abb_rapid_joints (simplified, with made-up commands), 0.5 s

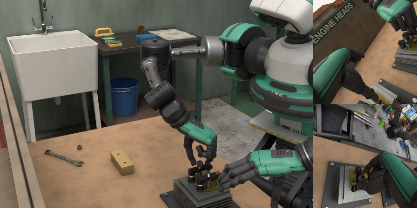R joints 101 31 -94 90 128 -81 -84, 431 -24 918, 0 1 -100, -75 66 0, 10, tips 15 29 125, 15 65 126, 6 44 74, -10 40 66, -22 39 60. L joints 28 35 3 119 72 -81 -25, 504 189 966, 24 -25 -94, -57 75 -35, 96, tips 15 12 123, 21 -106 124, 4 -106 125, -13 -107 122, -28 -104 102. Torso joints 207. Base. Camera 1060 577 1441, -58 -72 -38, -78 63 -2
T_ROB_R: MoveAbsJ [101.5,31.5,-93.7,90.3,128.4,-81.4,-83.8], v10, fine, tool0;
T_ROB_R: g_MoveTo 10.5;
T_ROB_R: Set_thumb [14.9,29.1,124.6];
T_ROB_R: Set_index [15.2,65.4,125.5];
T_ROB_R: Set_middle [6.2,43.7,73.8];
T_ROB_R: Set_ring [-9.6,40.2,66.2];
T_ROB_R: Set_little [-21.5,38.7,59.5];
T_ROB_L: MoveAbsJ [28.2,35.3,2.9,119.4,72.5,-80.5,-25.0], v10, fine, tool0;
T_ROB_L: g_MoveTo 96.0;
T_ROB_L: Set_thumb [15.0,12.0,123.1];
T_ROB_L: Set_index [21.1,-105.6,124.2];
T_ROB_L: Set_middle [4.0,-106.2,125.3];
T_ROB_L: Set_ring [-12.6,-106.9,121.5];
T_ROB_L: Set_little [-28.1,-104.4,102.2];
Set_torso [206.8];
Set_base [0.0,0.0,0.0];

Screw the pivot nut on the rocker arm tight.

T_ROB_R: MoveAbsJ [101.1,22.7,-93.0,82.1,127.1,-96.5,-103.2], v80, fine, tool0;
T_ROB_R: g_MoveTo 5.1;
T_ROB_R: Set_thumb [14.8,30.1,123.9];
T_ROB_R: Set_index [16.5,54.5,125.6];
T_ROB_R: Set_middle [6.1,43.9,74.0];
T_ROB_R: Set_ring [-9.6,40.2,66.3];
T_ROB_R: Set_little [-21.3,38.7,59.6];
T_ROB_L: MoveAbsJ [28.3,35.3,2.9,119.5,72.5,-80.6,-24.8], v10, fine, tool0;
Set_torso [206.0];
